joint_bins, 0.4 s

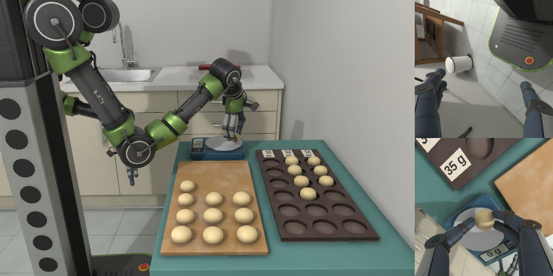R joints -22 18 110 21 -93 154, 535 2 931, 0 0 -100, -58 -82 0, 29, tips 0 -23 145, 12 22 146, -12 23 147. L joints -4 -52 126 0 -74 -71, 147 130 713, 16 -63 -76, -19 74 -65, 126, tips 0 75 145, 12 -74 147, -12 -74 147. Torso joints 577. Base. Camera 383 -1051 1351, 5 93 -38, 100 -6 -2

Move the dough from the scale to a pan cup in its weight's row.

165 145 102 146 126 101 26 128 128 128 128 128 128 128 128 128 128 128 128 128 128 128 255 128 128 128 128 128 128 128 128 128 128 128 128 128
